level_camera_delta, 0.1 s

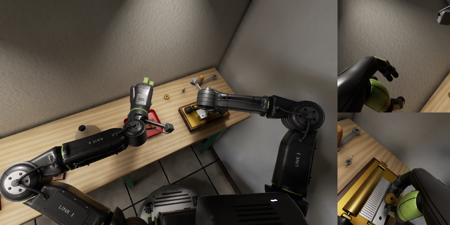R 274 711 411, 1 100 1, 88 -1 48, 20, tips 16 30 124, 24 65 125, 6 65 125, -10 42 56, -22 42 51. L -22 588 409, 1 76 65, -7 65 -76, 42, tips 15 -19 124, 24 -75 126, 6 -75 125, -10 -40 66, -22 -39 59. Base. Camera 799, 9 87 48, 99 -10 0

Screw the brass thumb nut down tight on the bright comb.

R501501500500553501485t500515495i499493498m500495498r500501499l500500500 L500500500500500500501t500500500i500499500m500500500r500500500l500500500 B500500500
